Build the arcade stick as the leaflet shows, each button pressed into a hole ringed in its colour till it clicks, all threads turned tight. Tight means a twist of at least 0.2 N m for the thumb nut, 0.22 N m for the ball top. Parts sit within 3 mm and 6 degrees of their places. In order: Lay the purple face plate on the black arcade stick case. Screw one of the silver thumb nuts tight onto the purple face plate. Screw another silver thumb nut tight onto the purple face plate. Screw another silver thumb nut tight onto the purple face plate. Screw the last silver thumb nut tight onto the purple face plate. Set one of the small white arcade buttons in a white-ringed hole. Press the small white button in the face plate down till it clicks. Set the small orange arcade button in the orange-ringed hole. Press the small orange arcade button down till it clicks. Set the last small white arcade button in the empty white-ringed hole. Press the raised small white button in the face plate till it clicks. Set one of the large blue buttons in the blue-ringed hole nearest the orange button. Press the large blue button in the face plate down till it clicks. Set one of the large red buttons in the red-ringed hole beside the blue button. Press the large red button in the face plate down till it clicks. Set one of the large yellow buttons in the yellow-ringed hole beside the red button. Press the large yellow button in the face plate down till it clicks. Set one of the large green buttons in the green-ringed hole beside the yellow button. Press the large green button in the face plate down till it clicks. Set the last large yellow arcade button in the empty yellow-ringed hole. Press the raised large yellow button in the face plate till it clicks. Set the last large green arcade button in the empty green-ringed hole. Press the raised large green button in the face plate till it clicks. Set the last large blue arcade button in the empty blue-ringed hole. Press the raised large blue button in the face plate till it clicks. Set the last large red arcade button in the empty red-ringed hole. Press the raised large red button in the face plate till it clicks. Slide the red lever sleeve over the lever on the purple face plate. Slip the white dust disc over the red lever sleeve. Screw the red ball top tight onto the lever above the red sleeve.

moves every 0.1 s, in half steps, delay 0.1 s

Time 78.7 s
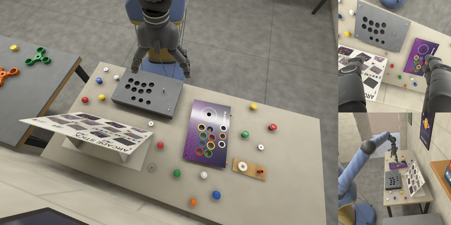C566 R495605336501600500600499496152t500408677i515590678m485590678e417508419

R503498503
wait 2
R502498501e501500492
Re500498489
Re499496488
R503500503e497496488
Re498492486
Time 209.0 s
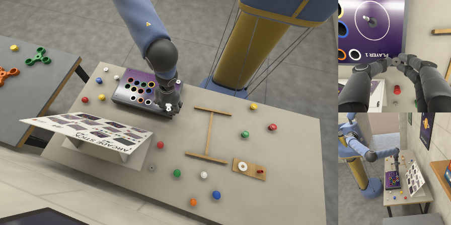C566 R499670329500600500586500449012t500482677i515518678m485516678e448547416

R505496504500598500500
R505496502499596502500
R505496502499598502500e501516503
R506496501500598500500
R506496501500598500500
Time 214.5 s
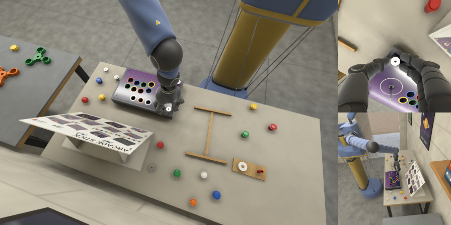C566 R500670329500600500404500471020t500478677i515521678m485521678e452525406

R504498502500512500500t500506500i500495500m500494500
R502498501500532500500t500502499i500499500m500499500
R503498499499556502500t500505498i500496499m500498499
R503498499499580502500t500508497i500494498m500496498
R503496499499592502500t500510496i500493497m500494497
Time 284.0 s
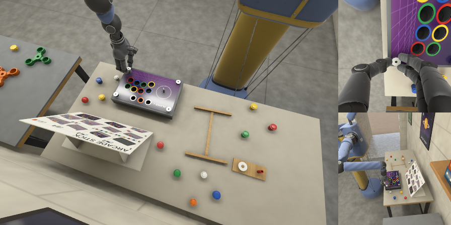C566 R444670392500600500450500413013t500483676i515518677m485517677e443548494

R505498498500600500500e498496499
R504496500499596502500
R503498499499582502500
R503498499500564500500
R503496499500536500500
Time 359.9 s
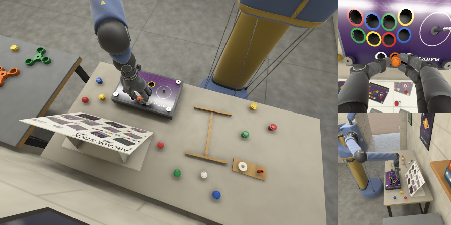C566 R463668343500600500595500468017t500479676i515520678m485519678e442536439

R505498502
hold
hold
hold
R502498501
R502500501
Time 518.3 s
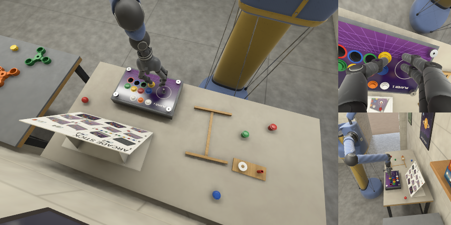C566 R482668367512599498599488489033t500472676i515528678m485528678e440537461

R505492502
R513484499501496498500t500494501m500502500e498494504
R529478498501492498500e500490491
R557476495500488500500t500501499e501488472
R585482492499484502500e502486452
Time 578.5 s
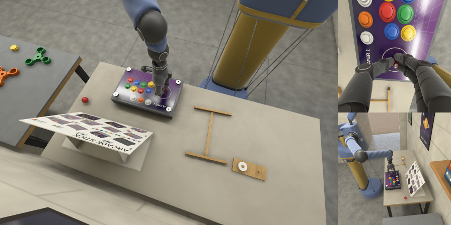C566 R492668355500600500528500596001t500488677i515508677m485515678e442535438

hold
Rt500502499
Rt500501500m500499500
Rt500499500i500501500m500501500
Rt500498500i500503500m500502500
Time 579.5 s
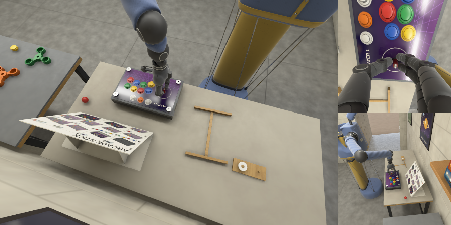C566 R491669355500600500528500596022t500477677i515519678m485524678e442535438

Rm500506500
Ri500504500
Ri500502500
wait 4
R502494501
R502486501
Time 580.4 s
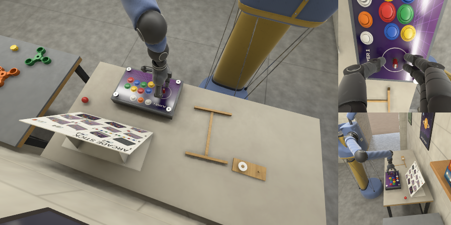C566 R491669355500600500528500596046t500465677i515533678m485534678e442535439

R504474502
R504454502
R508442497
R525448483
R544460465e511478450
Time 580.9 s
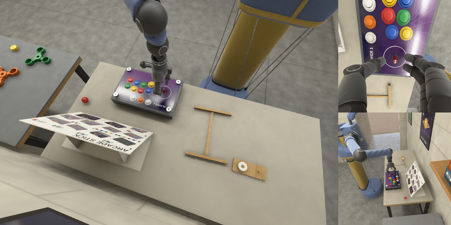C566 R492659354500600499528501596046t500465677i515533678m485534678e442531439

R569474443e522480411
R585484426e530488389
R595494420e535498382
R598500417e545500375
R599504415
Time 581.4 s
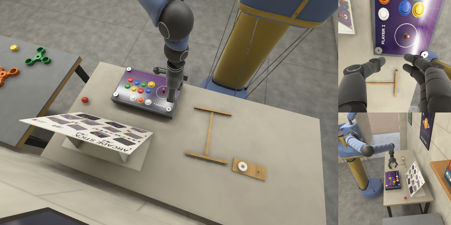C566 R512655337500600500528500596046t500465677i515533678m485534678e451528410

R596506413
R593508410
R593512410e563512393
R592512407e572512392
R592514407e574516399
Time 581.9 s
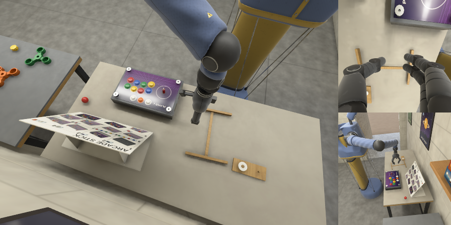C566 R536658313500600501528499596046t500465677i515533678m485534678e468530379

R591514409
R588516410
R589514408497500501500
R589516408e590522417
R589516408e594520422
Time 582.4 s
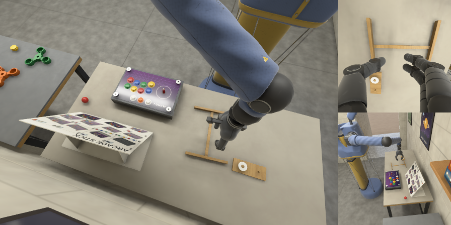C566 R560663289500600501528499596046t500465677i515533678m485534678e490535355

R589516408e599520426
R581518416
R570518426
R557520442
R544522456
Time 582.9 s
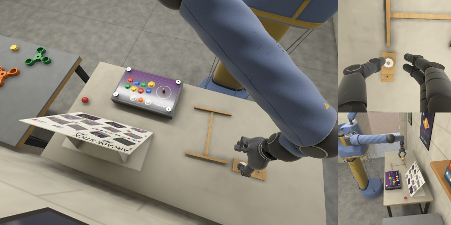C566 R579667268500600501528499596046t500465677i515533678m485534678e510539341

R527524475
R512522488
R503516497
R502508501
hold
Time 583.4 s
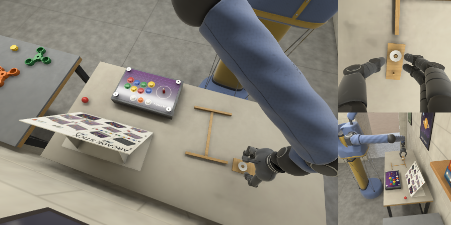C566 R585674261500600500528500596046t500465677i515533678m485534678e519545336

hold
hold
R502508501
R502518501
R502530501
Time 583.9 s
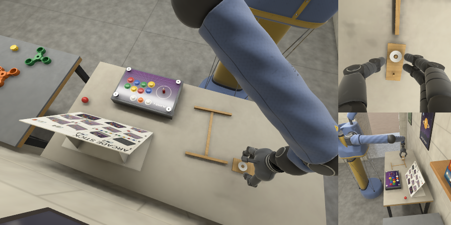C566 R585676261500600500528500596046t500465677i515533678m485534678e519546336

R502534501
R504530502
R504520502
R504510502
R501506503
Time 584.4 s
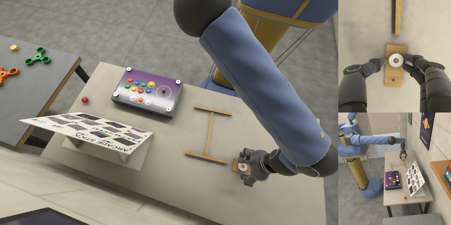C566 R585683261500600500528500596046t500465677i515533678m485534678e520551335

hold
hold
hold
Rt500509500i500492500m500492500
Rt500503499i500499500m500499500
Rt500505498i500496499m500496499
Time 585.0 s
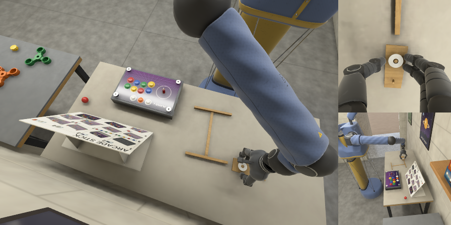C566 R585683261500600500528500596038t500469677i515530678m485531678e520551336

Rt500506498i500495499m500494499
hold
hold
Rm500498500
Rt500504500i500496500
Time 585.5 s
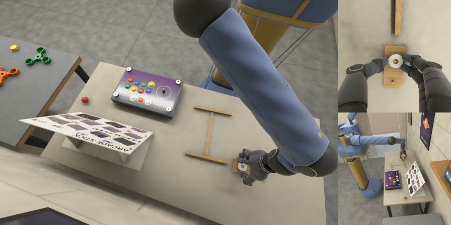C566 R585683261500600500528500596031t500473675i515527677m485526677e520551336

R502492501
R501484503500502500500i500496499m500498499
R488476512500504500500t500505499i500495499m500496500
R466474527500504500500
R439472543500506500500e439476530
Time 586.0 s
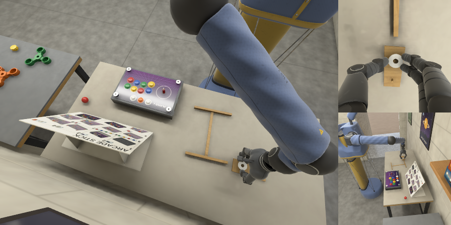C566 R581680264500600500530500596030t500473676i515527678m485526678e515549338

R421472559500506500500
R406468568500508500500
R399468573502508501500
R399468573502508501500
R399468573503508499500t500506498i500495499m500497499e408476577
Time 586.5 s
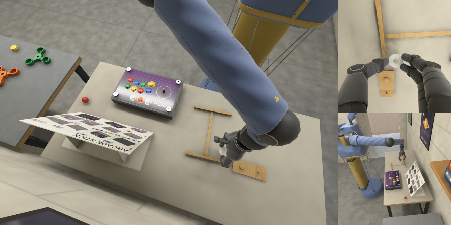C566 R557672281500600499536501593030t500473676i515527678m485525678e490542354

R399466573503510499500e410476583
R399466573502510501500e416476585
R399466575502510501500e421480589
R399468575502510501500t500505499e426478592
R401474579502510501500t500504499i500496499m500498499e431482596
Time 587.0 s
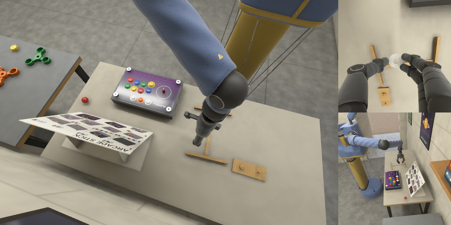C566 R532665298500600499543501590030t500474676i515527678m485525678e472535373

R405470580502510501500t500505499
R410474589502510501500i500495498m500497499
R418476595502510501500t500506498
R427484605502508501500i500495499e448494612
R434488613502508501500e451496618
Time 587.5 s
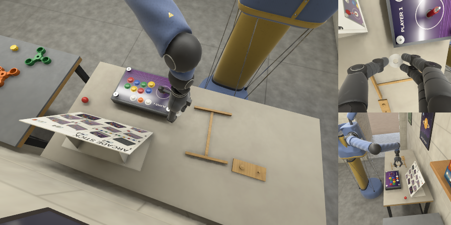C566 R506659325500600499552501586030t500474676i515527678m485525678e451531408

R447492610502508501500e457500616
R459498602503508499500e464508609
R469502589503506499500e474508593
R474506574502506501500t500503499i500496499m500498500
R482506551t500504499
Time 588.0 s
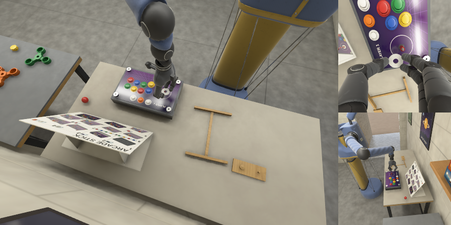C566 R494659350500600499557500582030t500474676i515527678m485526678e443532435

R492512533502504501500t500504499
R496512518
R499510506
hold
R504500502
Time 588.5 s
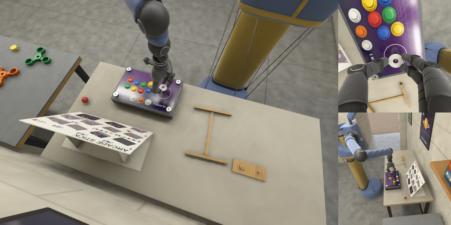C566 R493662354500600500559500581030t500474676i515527678m485526678e442534439

hold
hold
hold
hold
R503500499
R504504500
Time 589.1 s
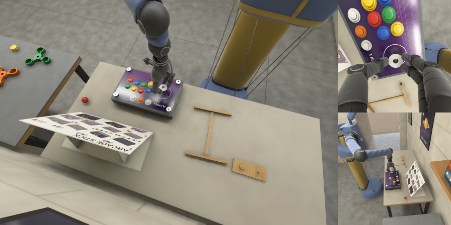C566 R493662354500600500559500581030t500474676i515527678m485526678e442534439

R504506500
R504508502
R504508502
R504508502
R504508502
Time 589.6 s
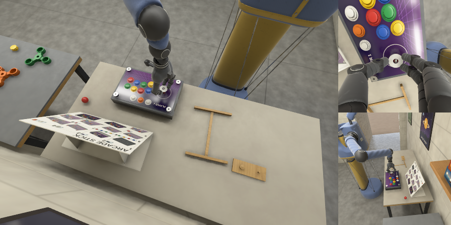C566 R493665354500600500559500581030t500474676i515527678m485526678e442535438

R504508502
R504506502
R502494501
Rm500497499
Rt500503499i500496499m500497499
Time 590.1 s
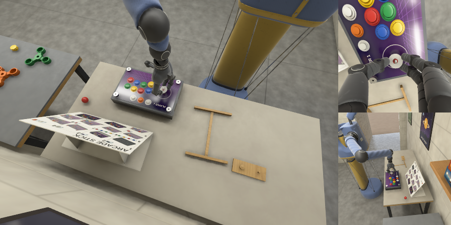C566 R493666354500600500559500581026t500477675i515526678m485525678e442536438

R504498502t500502500m500497499
hold
Rt500501500i500497500m500498500
Rt500501500m500498500
Rm500499500
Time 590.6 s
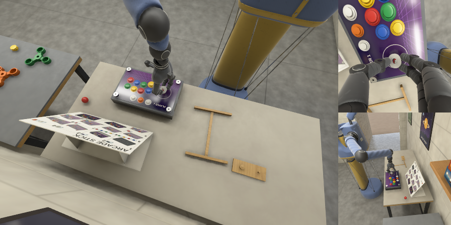C566 R493666354500600500559500581021t500479675i515523677m485522677e442536438

Rt500496501i500501500m500502500
Rt500491501i500505500m500506500
Rt500490501i500507500m500508500
Rm500506501
hold
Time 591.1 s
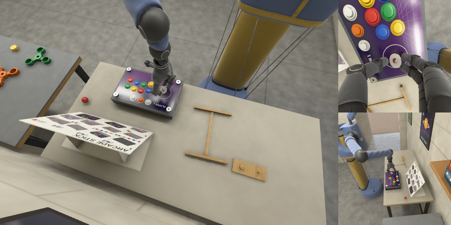C566 R493666354500600500559500581036t500470676i515529678m485528678e442536438

R504494502
R504492502
R502486501
R502480501
R502474501
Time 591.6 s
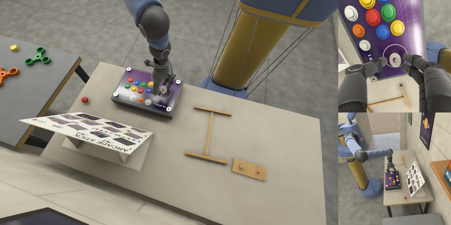C566 R493664354500600500559500581038t500469676i515530678m485530678e442536438

R504472502
R503476499
hold
R502496501
hold
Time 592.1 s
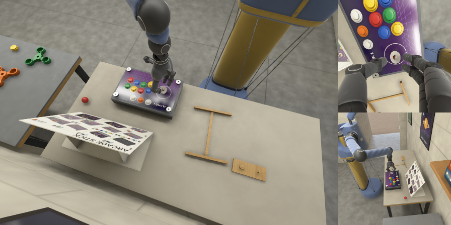C566 R493660354500600500559500581038t500469676i515530678m485530678e442534440

hold
Rt500505500i500496500m500494500
hold
Rt500505500i500496500m500494499
Rt500505500i500496500m500495499
Rt500504500i500496500m500496500
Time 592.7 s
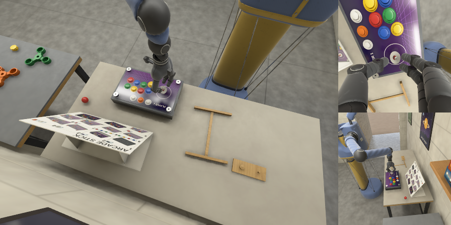C566 R493660354500600500559500581027t500474676i515526678m485523678e442534440

Ri500496500
Rt500502500i500499500m500499500
Rt500507498i500495499m500495499
R503496499t500500501i500498500m500501500
R500498496501500498500t500498500m500501500
